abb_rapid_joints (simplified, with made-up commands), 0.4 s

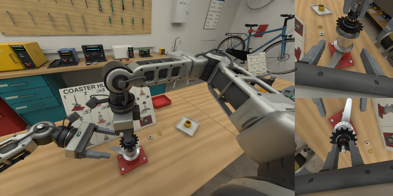R joints 100 32 -90 120 -80 91 15, 338 -77 180, 0 0 -100, 96 -30 0, 24. L joints 63 38 -79 95 -44 59 -81, 372 -11 124, -37 -85 -37, -92 40 0, 80. Torso joints 432. Base. Camera 119 -40 474, 74 -38 -56, -45 -89 0
T_ROB_R: MoveAbsJ [100.2,32.1,-89.8,120.1,-79.7,90.8,15.4], v10, fine, tool0;
T_ROB_R: g_MoveTo 24.5;
T_ROB_L: MoveAbsJ [63.2,38.3,-78.6,95.0,-44.4,59.3,-81.3], v10, fine, tool0;
T_ROB_L: g_MoveTo 80.0;
Set_torso [432.4];
Set_base [0.0,0.0,0.0];

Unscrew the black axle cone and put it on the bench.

T_ROB_R: MoveAbsJ [103.2,32.0,-93.0,120.1,-78.2,88.1,69.6], v40, fine, tool0;
T_ROB_L: MoveAbsJ [63.1,38.3,-78.6,94.9,-44.4,59.2,-81.4], v10, fine, tool0;
Set_torso [433.4];
Set_base [-0.2,0.0,0.0];
